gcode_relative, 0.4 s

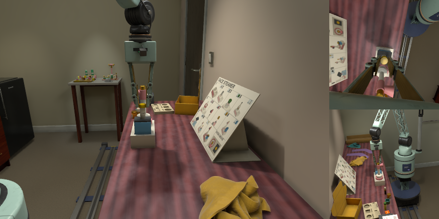R 465 -416 201, 0 0 -100, 1 100 0, 30. Base. Camera -388 -441 423, 95 -8 -29, -8 -100 0

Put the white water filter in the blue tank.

G91 G1 X0.0 Y-0.1 Z-34.1 A0.0 B0.0 C0.0 S0.0
